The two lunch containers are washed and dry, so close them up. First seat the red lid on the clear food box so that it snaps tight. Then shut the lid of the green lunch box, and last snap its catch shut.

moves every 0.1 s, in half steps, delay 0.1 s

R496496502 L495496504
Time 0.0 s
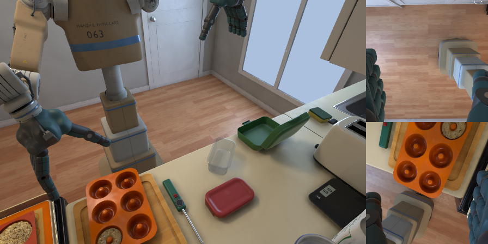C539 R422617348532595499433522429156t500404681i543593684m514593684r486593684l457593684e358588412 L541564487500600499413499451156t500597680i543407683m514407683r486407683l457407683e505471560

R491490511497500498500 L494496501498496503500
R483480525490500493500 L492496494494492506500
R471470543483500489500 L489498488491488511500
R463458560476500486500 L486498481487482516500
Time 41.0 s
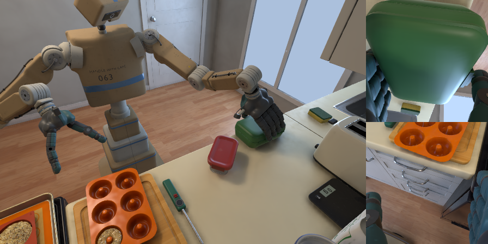C539 R401645383558568455437502422156t500404681i543593684m514593684r486593684l457593684e293638432 L589649437539591515444511582149t500592682i543417685m514417685r486417685l457417685e521620491

Li500510501
Li500509501m500509501r500509501l500508501
hold
hold
L501504503
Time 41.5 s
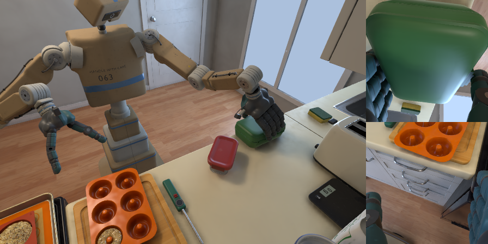C539 R401645383558568455437502422156t500404681i543593684m514593684r486593684l457593684e293638432 L589649437539591515444511582147t500592682i543420685m514420685r486420685l457420685e521620491

L501500503t500486505i500506501m500506501r500506501l500505501
Lt500495502i500502501m500502501r500502501l500502501
Lt500501500i500499500m500499500r500499500l500499500
Lt500501500i500498500m500498500r500498500l500498500
L499500504t500502499i500498500m500498500r500498500l500498500
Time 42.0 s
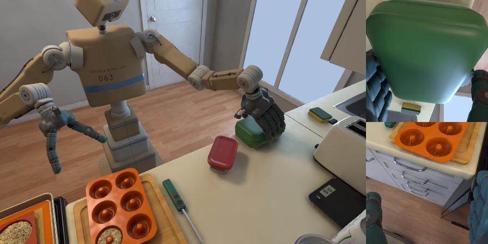C539 R401645383558569455437502422156t500404681i543593684m514593684r486593684l457593684e293638432 L590649437539591514445511582151t500594681i543418685m514418685r486418685l457418685e521620491

Lt500501499i500497500m500497500r500497500l500497500
Lt500505497i500493500m500493500r500492500l500493500
Lt500510494i500489498m500489498r500486497l500489498
Lt500509495i500489497m500489497r500488497l500489497
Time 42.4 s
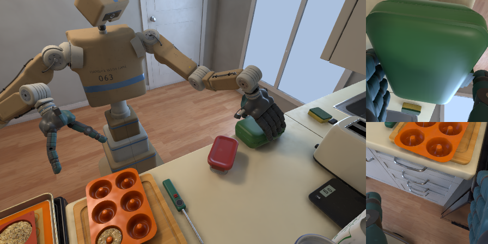C539 R402645383558569455437502422156t500404681i543593684m514593684r486593684l457593684e292638432 L590649437540591513445512582156t500598679i543411684m514411684r486411684l457411684e521621492

Lt500505497i500492497m500492497l500492497
Lt500501500
Lt500498501
hold
hold
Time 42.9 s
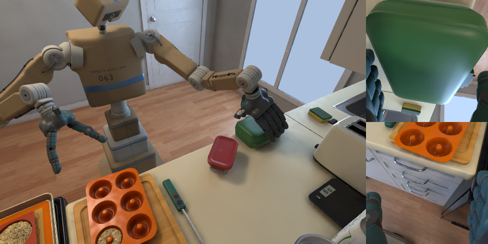C539 R402645383558569455437502422156t500404681i543593684m514593684r486593684l457593684e292638432 L590649437540591513445512582156t500601677i543403682m514403682r486403682l457403682e521621492

L499494502t500503498i500495497m500495497r500495497l500495497
L499478502t500506497i500493496m500493496r500493496l500493496
L498460503
L497440505498500499500
L498428503496500495500
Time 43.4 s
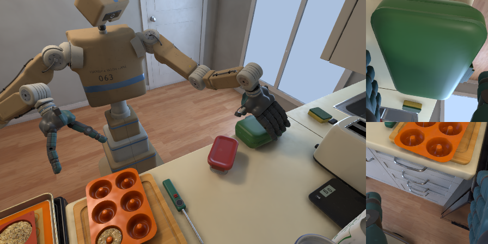C539 R402645383558569455437502422156t500404681i543593684m514593684r486593684l457593684e292638432 L590644437540591513445513582156t500605675i543397678m514397678r486397678l457397678e522617492

L497418505491500489500t500501499
L497418505485500483500
L499424504483498479500
L499434504484498480500
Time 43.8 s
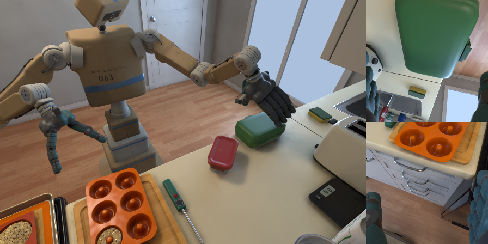C539 R402645383558568455437502422156t500404681i543593684m514593684r486593684l457593684e292638432 L589627437550587505447525581156t500607674i543397678m514397678r486397678l457397678e524616494

L499450504488500485500
L501464503492500490500
L501480503
hold
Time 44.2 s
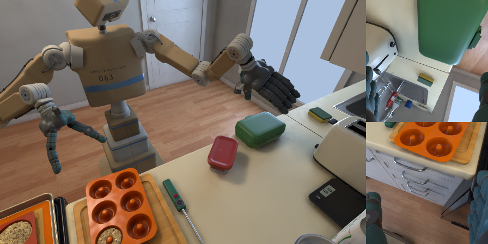C539 R402645383558569455437502422156t500404681i543593684m514593684r486593684l457593684e292638432 L590617437558581499450537578156t500607674i543397678m514397678r486397678l457397678e525616496

hold
hold
hold
hold
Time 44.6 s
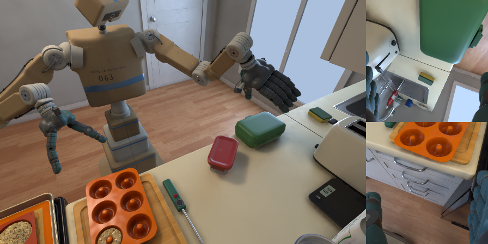C539 R402645383558569455437502422156t500404681i543593684m514593684r486593684l457593684e292638432 L590617437558581499450537578156t500607674i543397678m514397678r486397678l457397678e525616495

hold
hold
hold
hold
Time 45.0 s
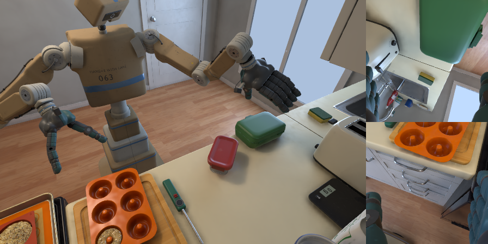C539 R402645383558569455437502422156t500404681i543593684m514593684r486593684l457593684e292638432 L590617437558581499450537578156t500607674i543397678m514397678r486397678l457397678e525616495

done
